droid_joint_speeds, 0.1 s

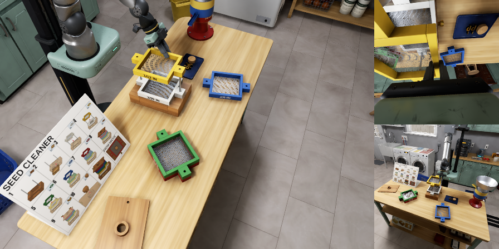R joints 8 5 16 133 -18 13 22, 490 48 220, 50 2 -86, -4 100 0, 12. Torso joints 526. Base. Camera 953 -800 1052, -22 53 -82, 91 41 1

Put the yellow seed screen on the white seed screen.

[-0.20, 0.15, -0.19, 0.06, -0.43, -0.19, 0.44, 1.00, 0.000, 0.000, 0.000, 0.00]
